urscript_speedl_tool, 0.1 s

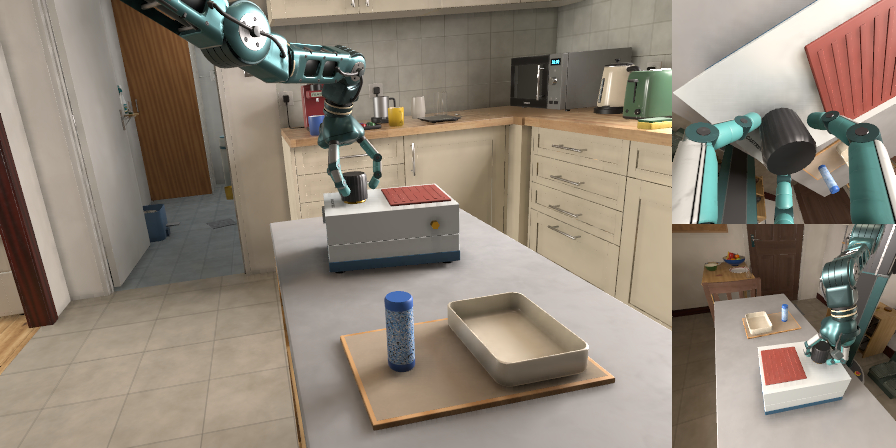R 18 222 977, 16 95 -25, 54 -30 -78, 63, tips 0 -40 152, 34 20 152, -35 20 153. Base. Camera 1178, -2 29 96, 100 8 0

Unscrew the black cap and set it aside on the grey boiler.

speedl(in_tool([0.005, 0.000, -0.003, -0.02, -0.69, 2.06]), a=5)
rq_move(146)
set_thumb([0.000, 0.000, 0.000])
set_index([0.000, 0.000, 0.000])
set_middle([0.000, 0.000, 0.000])
set_base([0.000, 0.000, 0.00])
